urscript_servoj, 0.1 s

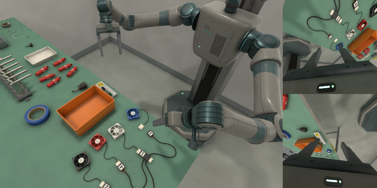R joints 55 55 -22 103 -86 98 -34, 610 -344 139, 27 51 -82, -94 32 -10, 99. L joints 72 36 -45 83 93 -99 99, 692 189 119, 3 -53 -85, 82 -47 32, 75. Torso joints 598. Camera 1005 404 728, -43 -50 -75, -77 63 2
servoj([0.9591, 0.9665, -0.3843, 1.8062, -1.5065, 1.7157, -0.5972]) # right
rq_move(58) # right
servoj([1.2616, 0.6235, -0.7768, 1.4415, 1.6311, -1.7256, 1.7352]) # left
rq_move(106) # left
set_torso([0.598])

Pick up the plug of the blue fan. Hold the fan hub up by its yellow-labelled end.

servoj([1.1084, 0.8829, -0.5743, 1.6928, -1.5774, 1.7808, -0.6934]) # right
rq_move(68) # right
servoj([1.3103, 0.5430, -0.8628, 1.3944, 1.5583, -1.7805, 1.5927]) # left
rq_move(122) # left
